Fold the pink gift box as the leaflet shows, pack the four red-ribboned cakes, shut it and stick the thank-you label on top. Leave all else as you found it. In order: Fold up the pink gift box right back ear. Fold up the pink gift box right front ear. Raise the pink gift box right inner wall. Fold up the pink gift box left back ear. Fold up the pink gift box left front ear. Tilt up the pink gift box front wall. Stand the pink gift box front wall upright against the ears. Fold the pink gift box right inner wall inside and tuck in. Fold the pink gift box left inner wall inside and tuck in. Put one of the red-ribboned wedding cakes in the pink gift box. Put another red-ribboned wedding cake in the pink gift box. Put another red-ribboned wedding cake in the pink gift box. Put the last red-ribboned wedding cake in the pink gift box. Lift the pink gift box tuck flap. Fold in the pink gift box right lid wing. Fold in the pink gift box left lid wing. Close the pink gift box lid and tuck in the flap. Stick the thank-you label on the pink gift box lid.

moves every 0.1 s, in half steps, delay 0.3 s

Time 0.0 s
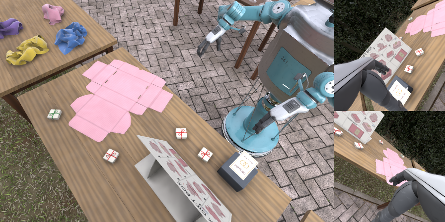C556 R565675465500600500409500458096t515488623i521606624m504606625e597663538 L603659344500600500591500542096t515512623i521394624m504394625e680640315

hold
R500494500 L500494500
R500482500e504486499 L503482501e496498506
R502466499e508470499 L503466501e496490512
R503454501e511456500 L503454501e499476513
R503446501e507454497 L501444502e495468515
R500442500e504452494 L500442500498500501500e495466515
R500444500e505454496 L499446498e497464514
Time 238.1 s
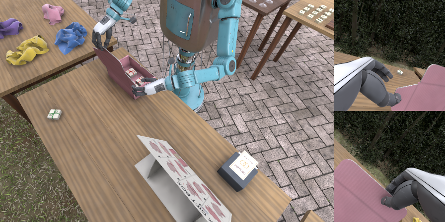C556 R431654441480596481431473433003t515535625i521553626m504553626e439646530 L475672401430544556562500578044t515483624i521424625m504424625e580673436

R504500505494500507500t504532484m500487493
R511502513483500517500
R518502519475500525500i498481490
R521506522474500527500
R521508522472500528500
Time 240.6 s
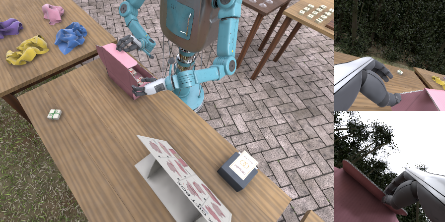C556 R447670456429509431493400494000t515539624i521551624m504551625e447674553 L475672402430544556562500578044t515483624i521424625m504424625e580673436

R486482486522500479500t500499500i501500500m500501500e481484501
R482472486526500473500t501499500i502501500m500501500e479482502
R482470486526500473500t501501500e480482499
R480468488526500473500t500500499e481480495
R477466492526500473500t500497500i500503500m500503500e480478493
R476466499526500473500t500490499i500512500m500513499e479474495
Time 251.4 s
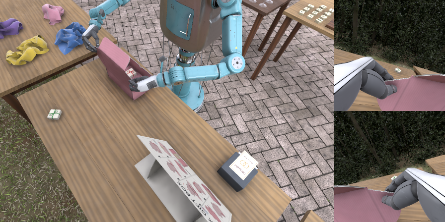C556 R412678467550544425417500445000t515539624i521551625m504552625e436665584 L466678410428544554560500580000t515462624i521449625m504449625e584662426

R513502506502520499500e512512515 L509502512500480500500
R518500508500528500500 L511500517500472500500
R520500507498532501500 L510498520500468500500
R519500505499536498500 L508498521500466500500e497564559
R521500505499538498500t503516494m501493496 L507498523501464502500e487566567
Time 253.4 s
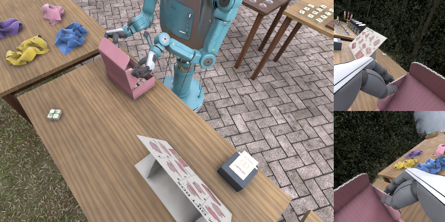C556 R427677467462544418409499542000t517538624i522553626m504551624e475690560 L467677425417544467463501593000t516462624i522447626m504450624e563690469

R538534522497496499500 L523534538501506502500e540508510
R536538521497496499500 L521540537501506502500e538508515
R532542518497496499500 L519544533501504502500e536508516
R528546517498496501500 L519548531501504502500e536506521
R525550516498496501500 L515550528t500484494e536506527
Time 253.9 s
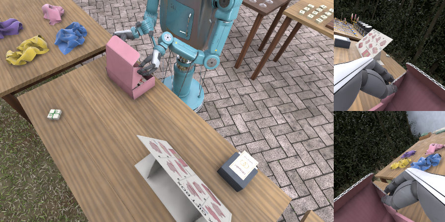C556 R435682473459539418411500545000t517539624i522554626m504552625e481692568 L474682432415539463460501592000t516462624i522447626m503449625e571691468

R521550516497496499500 L515552522503506501500e535504523
R517552515 L515554516501504502500e533502513
R509546513499498498500t500516494 L514548509
R505528507500498500500 L507532506
Li498515494
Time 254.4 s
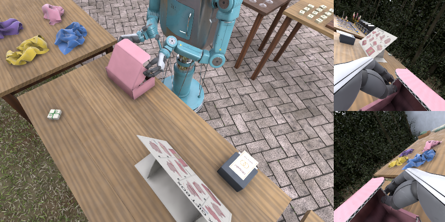C556 R441691479459534416410499544000t517538624i522554626m504551625e485693578 L480691438414534463461500592000t516462624i522447626m503449625e581692473

R503506497
hold
Rt501515494i498487494
Rt500507498i499494498m500498499
Rt500499500i500501500m500501500 Lt500482493m501504498
hold
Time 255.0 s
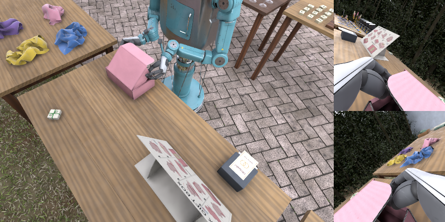C556 R442697481459533415410500544000t516538624i522553626m504551625e486693582 L483696439413533463461500592000t516463624i523448626m504450624e585692474

Rt500499500i500501500m500502500
Rt500498500i500502500m500502500
Rt500496500i500503500m500504500
R500502500t500491500i500510499m500510500
Rt499494500i500511499m500512500
Ri499509499m501510500
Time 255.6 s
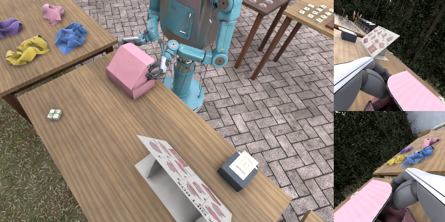C556 R443697481459533415410500543004t516536624i522556626m504554625e486693582 L483696439413533463461500592000t516463624i523449626m504450624e585692474

Ri499502500m500503500
R502502506502490499500i499498500m500499500 Li497515493m500503499
R508504514504474499500
R509506524504464499500i500498500
R508504527504462499500t500498500i500501500m500501500
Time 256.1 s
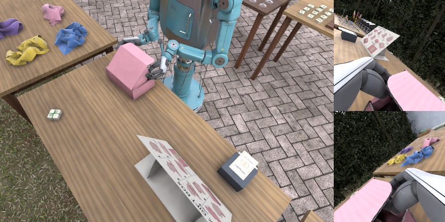C556 R443697481460534415410500543023t515529624i521568625m504567625e486693582 L482696439413533463461500592000t516463624i523449626m504450624e585692474

R496498529508464499500t500493500i500507500m500507500e428460570
R484494536515466499500t500487500i500513500m500513500e413448568 Li492514493
R472490539519466499500t500484500i500516500m500516500e405436564
R467488536521466498500t500486500i500514500m500514500 L500504500500502500500
R460480524520468497500i500508500 L500504500t500481493i499513494
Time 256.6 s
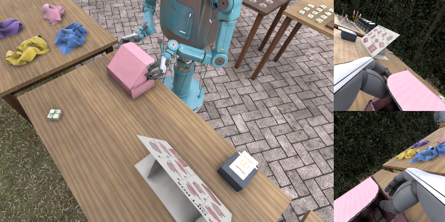C556 R445698486485538409401500516026t515526624i521567625m504567625e475687598 L482697439413534464461500592000t518464625i528450625m504451624e584692474

R452474510520470490500
R445468491520472484500
R439462474520474479500
R437462464519474476500 Li495514494
R439462459519476476500
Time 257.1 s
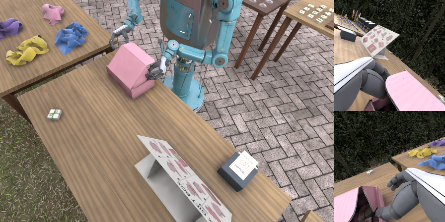C556 R437695494512553416401503487062t515509624i521585625m504585625e450668609 L482697440413534464462500592000t517464624i523450625m504450624e585692474

R448470454519476476500
R461480444519474476500 Li501512495
R477496436516474475500
R494510427517474476500
R507522422517474476500
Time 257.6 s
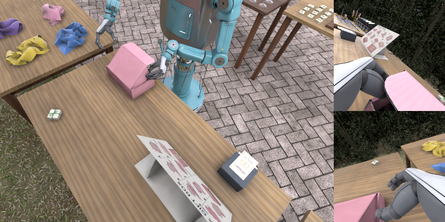C556 R423686485541561432409525468062t515508624i521585625m504586625e431651599 L482697440413534464462500592000t515463624i517450625m504450624e585692474

R515528417519474478500
R522534417519476478500
R524534418517476478500
R523534427516478479500 Lt499481493
R522530436514480482500
